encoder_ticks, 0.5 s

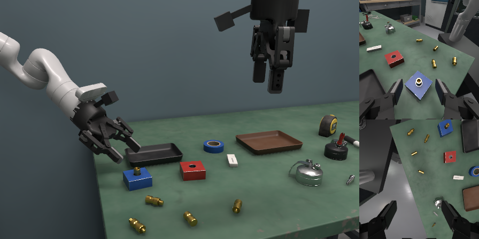R joints 1 12 -25 81 4 88 84, 422 -183 272, 1 1 -100, 93 36 1, 85. L joints -42 54 -58 106 -18 45 106, 460 126 80, -11 -82 -56, -99 13 2, 65. Camera -134 -209 367, 90 30 -30, 32 -95 0
2065,2180,1759,2969,2099,3049,3009,85,1575,2658,1385,3254,1845,2556,3254,65

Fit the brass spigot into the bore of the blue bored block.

2065,2180,1759,2969,2099,3048,3008,85,1508,2590,1355,3187,1841,2702,3219,85
